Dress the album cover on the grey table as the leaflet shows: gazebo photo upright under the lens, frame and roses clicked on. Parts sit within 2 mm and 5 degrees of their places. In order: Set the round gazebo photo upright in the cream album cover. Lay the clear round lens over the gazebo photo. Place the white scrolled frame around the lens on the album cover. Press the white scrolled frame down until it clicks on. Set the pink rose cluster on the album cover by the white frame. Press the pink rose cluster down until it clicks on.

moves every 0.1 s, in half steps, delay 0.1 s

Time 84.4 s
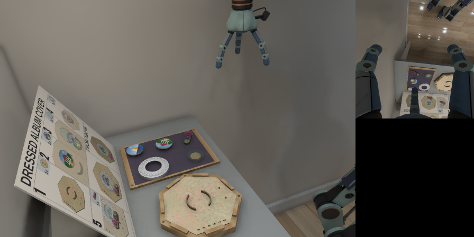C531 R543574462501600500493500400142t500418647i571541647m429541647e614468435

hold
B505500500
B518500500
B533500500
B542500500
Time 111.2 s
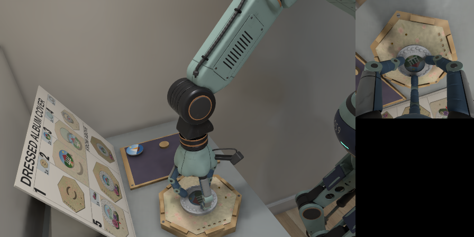C531 R501622370501600500435501424050t500467646i529516646m472516645e562504398

R496476575502488501500t500492501i508505501m492505501
R495488598504474501500
R494496609507458502500
R494500609509446501500t500505500i496498500m504497500
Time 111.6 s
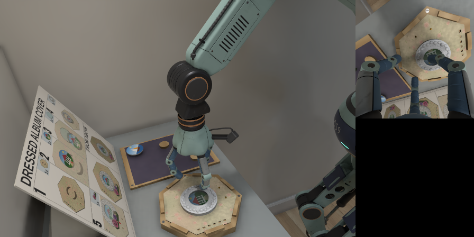C531 R500617387500600502446502416066t500459647i536520647m465521647e563498407

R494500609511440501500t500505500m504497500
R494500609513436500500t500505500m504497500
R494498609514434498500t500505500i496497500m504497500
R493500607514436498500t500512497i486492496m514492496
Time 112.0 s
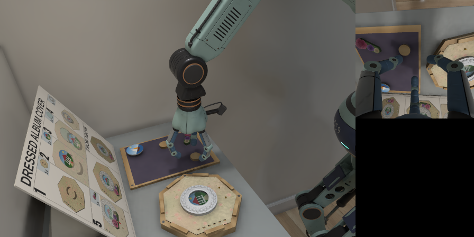C531 R498617410497600509489508401057t500464647i532518647m468518647e563495416

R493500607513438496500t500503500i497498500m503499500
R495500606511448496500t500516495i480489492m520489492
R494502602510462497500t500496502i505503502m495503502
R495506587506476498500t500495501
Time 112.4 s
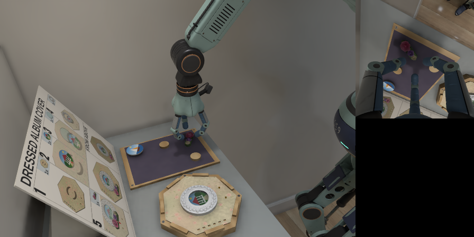C531 R497617434494599515530516406029t500476644i519511643m481511643e563495426

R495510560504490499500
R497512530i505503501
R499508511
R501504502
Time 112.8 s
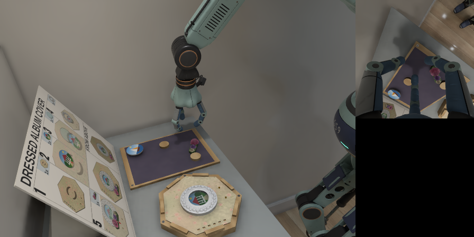C531 R496619445494599516537517409049t500467646i528516647m472516647e562497430

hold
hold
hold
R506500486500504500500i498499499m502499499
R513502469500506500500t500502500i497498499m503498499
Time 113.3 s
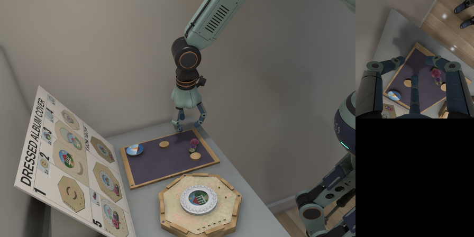C531 R496619445494598517537517409050t500467646i529517647m471517647e562496429

R519502454500510500500t500501500i499499500m501499500
R520504448500514500500t500501500i498499500m502499500
R516520457500510500500t500503501i498499501m502499501
R510534472t500502500i498499500m502499500
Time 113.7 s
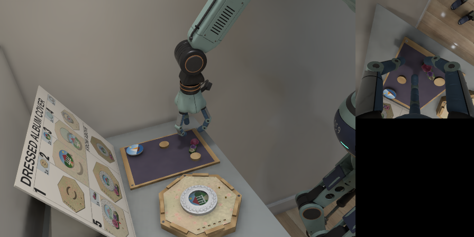C531 R500620435495598517529518406046t500469646i526515646m474515646e562496424

R506532486t500502500
R503522495t500502499i497498499m504498499
R500512500t500504500i496498500m504498500
Rt500501500i499500500m501499500
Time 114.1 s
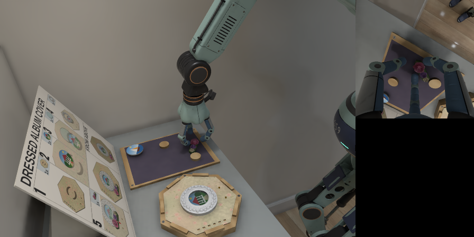C531 R501626432496598517529518406040t500472646i524514646m476514646e560498423

R500502500t500502500i498499500m502499500
Rt500504500i497498500m504498500
hold
Rt500504500i497498500m504498500
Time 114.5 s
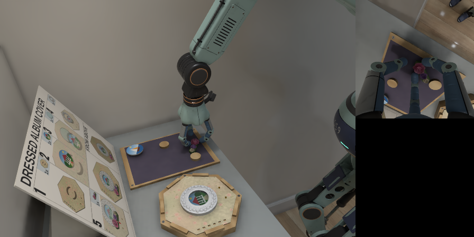C531 R501627432496598517529518406033t500476646i522512646m479512646e560498423

Rt500504500i501501500m499501500
Rt500501500i497499499m503498499
hold
Rt500500499i496498499m504498499
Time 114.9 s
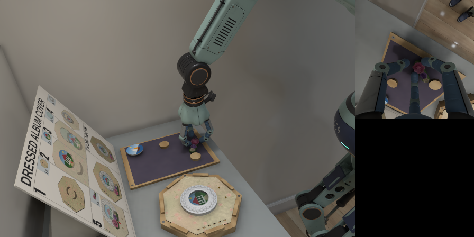C531 R501627432496598517529518406030t500479646i521512646m480511647e560498423

hold
Rt500501500m504499499
hold
hold
